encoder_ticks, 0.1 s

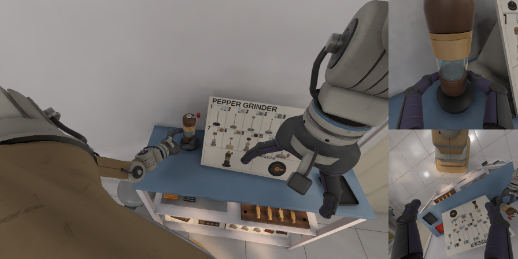R joints 122 -14 -90 87 -83 31 103, 283 30 406, 0 0 -100, 0 100 0, 126, tips 0 -74 146, 0 74 147. L joints 2 38 -51 64 40 8 145, 451 417 67, 97 -1 -26, -1 -100 -1, 47, tips 0 32 145, 0 -32 146. Torso joints 627. Base. Head 41 49. Camera 74 55 713, 49 43 -76, 66 -75 0
3440,1886,1029,3038,1098,2405,3223,126,0,-74,146,0,74,147,2069,2477,1471,2772,2498,2135,3699,47,0,32,145,0,-32,146,627,0,0,2048,2516,2606

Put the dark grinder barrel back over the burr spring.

3440,1886,1029,3038,1098,2405,3223,126,0,-74,146,0,74,147,2072,2473,1471,2765,2497,2138,3699,33,0,2,134,0,12,127,627,0,0,2048,2516,2606
